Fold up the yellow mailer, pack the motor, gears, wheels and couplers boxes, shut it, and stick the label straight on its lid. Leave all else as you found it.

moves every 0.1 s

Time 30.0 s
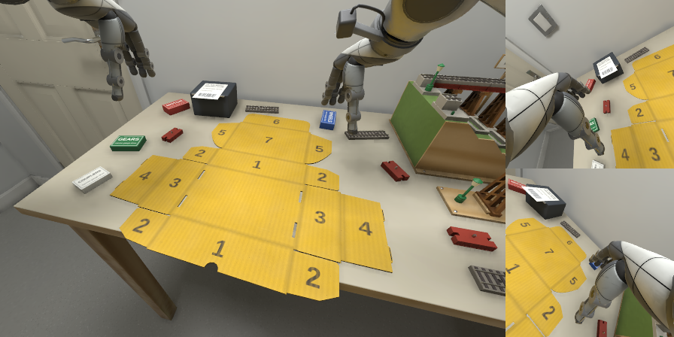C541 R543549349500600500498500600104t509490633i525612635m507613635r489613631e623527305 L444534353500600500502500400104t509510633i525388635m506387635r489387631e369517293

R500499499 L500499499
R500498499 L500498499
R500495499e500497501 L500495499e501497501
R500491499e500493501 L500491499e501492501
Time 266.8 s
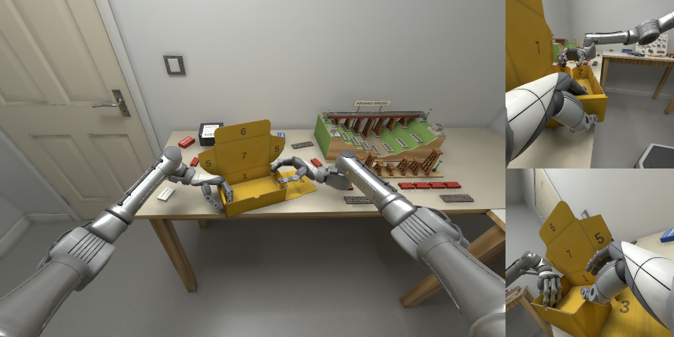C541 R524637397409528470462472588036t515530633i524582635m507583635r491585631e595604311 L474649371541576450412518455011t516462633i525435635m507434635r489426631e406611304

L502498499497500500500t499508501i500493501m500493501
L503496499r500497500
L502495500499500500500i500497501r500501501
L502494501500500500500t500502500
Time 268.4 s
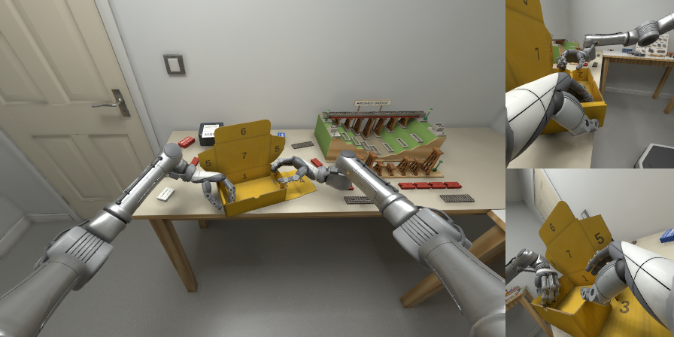C541 R524636397409529470462472588038t515528633i524582635m506583635r490584631e596604310 L476644370539578452412517456028t515471634i525428636m507427636r489425631e404610304

R517485499506498498500t500501501i500495500m500495500r498495500 L501482499513502509500
R532486500512495496500t501504500m500495500e504483508 L501482497513501509500
R536488499515494495500t501504500i500495500m500495500r500495500 L501482497513501509500r500502500
R532490497516494494500t501503500i500495500m500495500r500496500 L501483498513501509500
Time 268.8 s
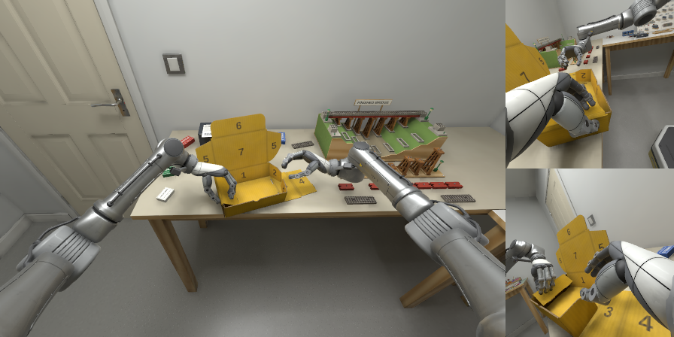C541 R535631397412538470456462581033t515528634i524577635m506577635r488580631e601599310 L475637370526591468409512461030t515473634i525427636m507427636r489425631e399608302

R520492490516494494500i500495500m500495500r500496500 L500484499513501509500
R506493482515494494500t500503500i500495500m500495500r500496500 L503486500512501508500t500501500i500498500m500498500r500499500
R500495478515494494500t500503500i500495500m500495500r500496500 L517491504510499508500t499505500i500495500m500495500r500495500
R499494477515494494500t501503500i500495500m500495500r500496500 L533496509507496508500t499508500i500492500m500492500r500491500
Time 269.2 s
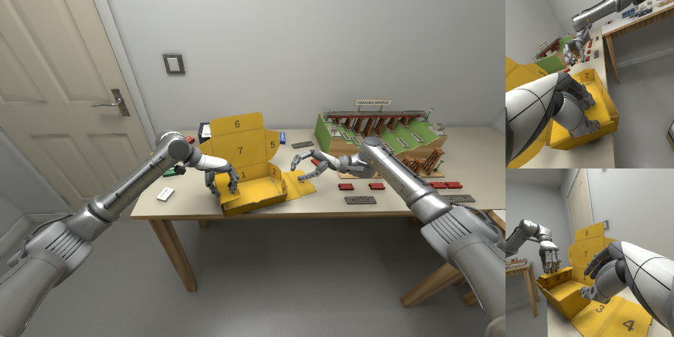C541 R541629390420553473445449566024t515531634i524571635m506571635r489575631e608598305 L478632372513598485407507463033t515474634i525425636m507425636r489425631e398605303

R500495478515495494500t500503500i500495500m500495500r500496500e517499488 L540500512505494507500t498510500i500490500m500490500r500489500
R501495478516494495500t501503500i500495500m500495500r500496500 L541501512505494507500t500499500i500500499m499500500r500500499
R500495478516494495500t501503500i500495500m500495500r500496500 L541503512504495507500t500501500i500500499m499500500r500501500
R499495479514495495500t501504500i500495500m500495500r500496500 L539507511504496505500t500502500i500498500m500498500r500498500
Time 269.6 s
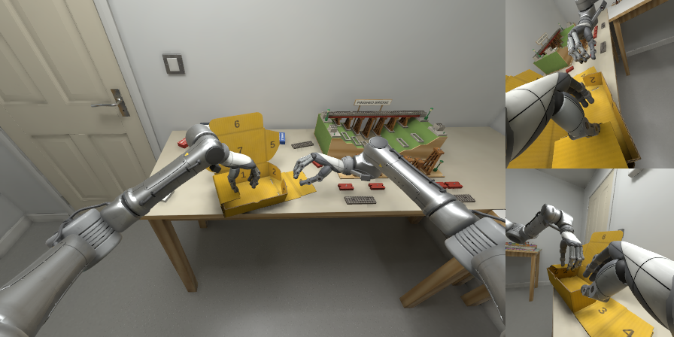C541 R541628381427566482435441547014t516535634i524564636m506565636r489570631e616598298 L495633378503600492410499456043t514479634i525420635m506420636r489419631e411604311

R499496486508497497500i500495500m500494500r500496500 L536515508503498503500t499508500i500492501m500492500r500492500
R499498494502498499500t501504500i500494500m500494500r500496500 L531524505t498510500i500489501m500489500r500489500
Rt501504501i500494500m500494500r500496500 L520530501t498511500i500489500m500489500r500489500
R498500499501500500500i500495500m500495500r500496500 L511530496t498511500i500489500m500489500r500489500
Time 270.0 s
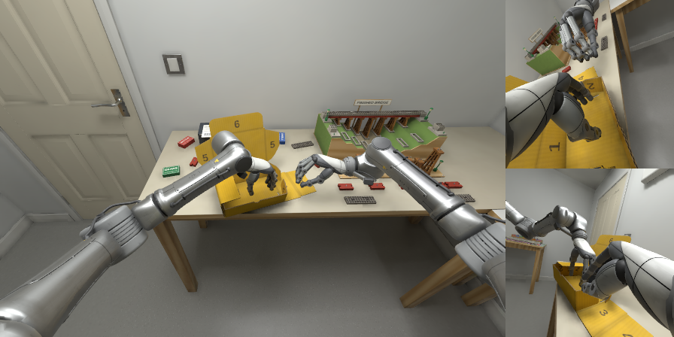C541 R541627378429569484432440541003t517539634i525558636m506558636r489565631e618598296 L508642381500600494411497455064t512489634i525409636m506409636r489408631e423606313

R498501497505498498500t501504500r500496500 L505520492
R498503494509497496500t501506500r500496500 L502509490
R498504492511496496500t502516494i498491496m500495497r500493500 L500502489500502499500
R499505492511496496500t504530486i496483492m499491495 L497501487500504500500
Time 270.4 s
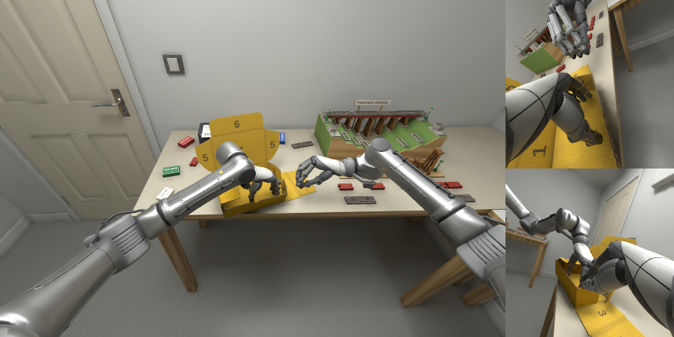C541 R541629377433573490428438531000t517544635i525555636m506554635r489559631e619599295 L510648377501600494410498456078t511496634i525402636m506402636r489401631e424609311

R498505493511496495500t503524489i497486494m499493496e501499500 L495500486500506500500
R498505493511496495500t503524489i496486494e501499500 L492500485500507500500
R498504493511496496500t502512495i495492497m500498499e500501499 L492499484500508500500
R498505493511496496500t501503499i497495498m501501501 L492499484500508500500
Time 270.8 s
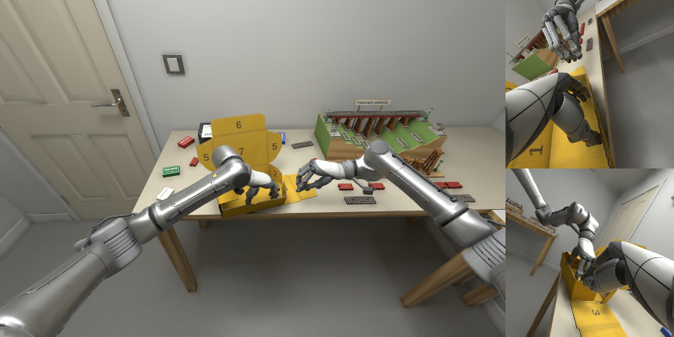C541 R541632375438579499422439516000t519550633i527556636m506551634r489555631e621599293 L508648371500600495406498465079t511497634i524401636m506402636r489401631e419610309

R497507493509496497500t500497500i498498499m501502501 L492500485499508500500
R496509493506497499500 L492500485499508500500i500500499
R495512493503498502500 L492499486500508500500
R494514492501499503500 L492499487500507500500
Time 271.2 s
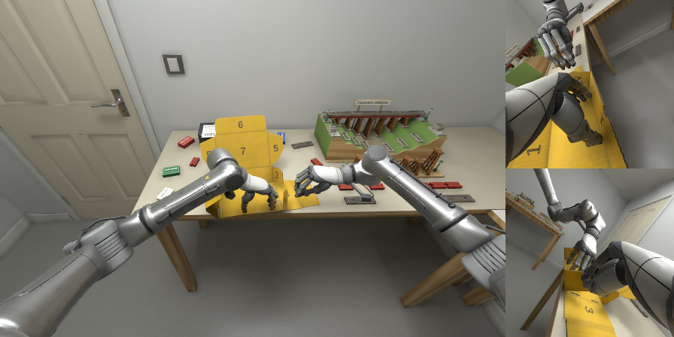C541 R540637372439579504421439507000t518546633i526556636m506552634r489555631e620602291 L504648365499600495403498477079t511497634i524402635m506402636r489401631e414610307

R493515492501499504500m500502501 L493499487499507500500
R493515493501499504500 L493499487499507500500
R493515493500499504500 L493500487500507500500
R494514493500499503500i500498500 L492500489500506500500i501504501m500501500r500502500
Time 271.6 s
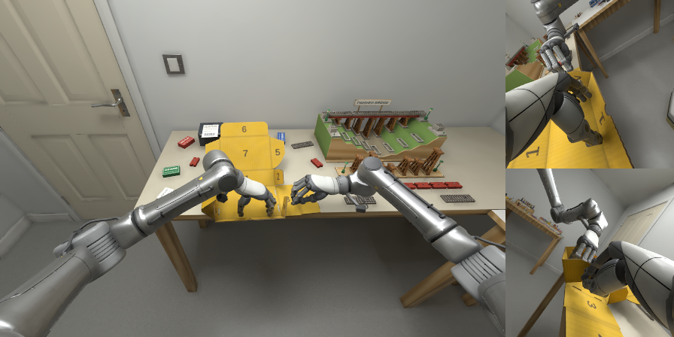C541 R537643369435576504425435505000t518546633i526556636m506552634r489555631e617608289 L502648360499600495401498487079t511497634i524401635m506402636r489401631e411610306

R496508495500499502500t500500499 L485500500502504500500t501496500i501507501m500505500r500505500
R498502498 L479501513504501500500r500505500
Ri499498499 L476501519505500499500i500504500m500505500r500505500
Rt500501500 L475501520505499499500t501496500m500503500r500503500
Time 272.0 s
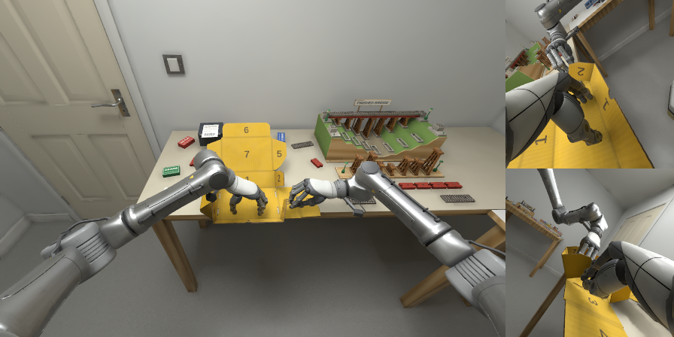C541 R536646369433574503426433504000t518545632i526555636m506553635r489555631e615610288 L494649364499600500400499490070t511493634i525408636m506406636r489406631e406609305

L476502520505499500500t500501500i500499500m500500499
Rm500499500 L477502519505499500500t500492500i499504500m500503499r500504500
Rm500499500 L480505517505499500500t500499500i500501500m500502500r500501500
L485508514505500500500t501496500i500503500m500504501r500502500
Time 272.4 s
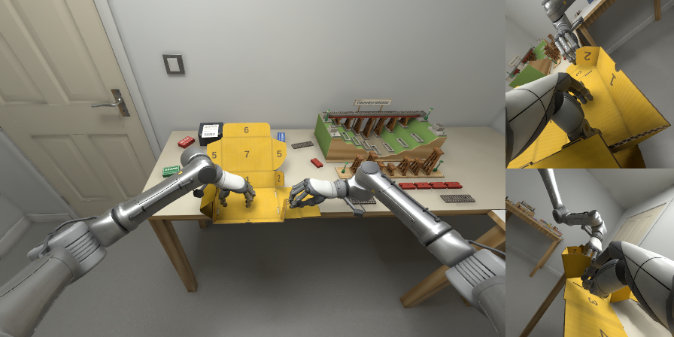C541 R536646369433574503426433504000t518545633i526556636m506553635r489555631e615610288 L484651373500600507401500489063t512488634i525410636m506409635r489410631e402608304

L491505508t500491499i500505499m500503500r500501500
L497501502t501477497i499513499m500507499
Ri499498499 L499500500501499500500t500500499i500500499m500500499
L500499499t499507500i500496500m500499500
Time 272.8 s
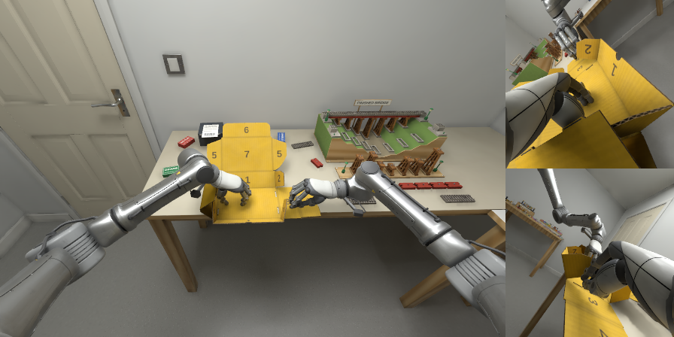C541 R536646369433574503426433504000t518545633i526556636m506553635r489555631e615610288 L482652376500600510401501489043t514475633i524418635m506414635r489410631e402608304

Li501492500
hold
R500497499500499499500m500501500 L499500499
R506489498500497492500t499496501i500504501m500506501r500505501e508483509 L499504499
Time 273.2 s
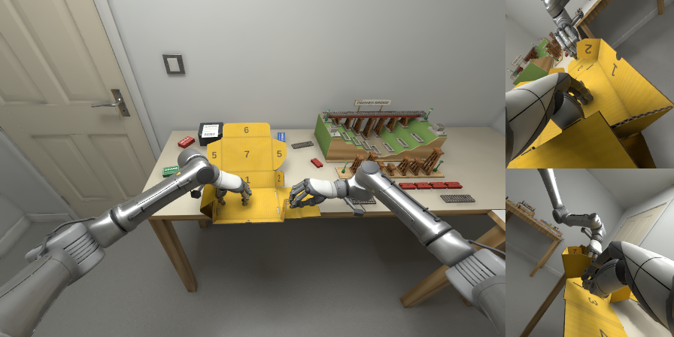C541 R536646369434575503425434504000t518545633i526556636m506553635r489555631e615610289 L482652376500599510401501488059t512487634i525411635m506412635r489411631e402608304

R511479497500494485500t498486501i502514501m500512500r500513501e516469514 L500507497
R514474498501493483500t497480501i501520501m500525503r500517500e515464517 L499507491i499500501
R511476500500493482500t497483501i500519501m500517500r500512499 L499507485i500500501
R498481509499493482500t498490500i499510499m500511499r500510499 L499507481t500500501
